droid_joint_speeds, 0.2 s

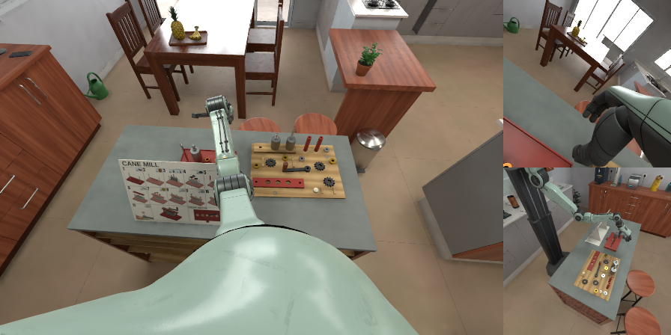R joints -23 42 59 -10 -66 17, 788 288 179, -1 1 -100, 99 13 -1, 59, tips 20 17 149, 30 95 150, 8 95 150, -14 49 80. Torso joints 802. Base. Head 11 56. Camera 100 14 910, 55 11 -83, 19 -98 0

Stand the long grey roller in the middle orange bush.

[0.32, 0.10, -0.07, 0.10, 0.03, -0.24, 0.48, 0.000, 0.000, 0.000, 0.000, 0.000, 0.000, 0.000, 0.000, 0.000, 0.000, 0.000, 0.000, 0.000, 0.000, 0.000, 0.00, 0.00, 0.00]
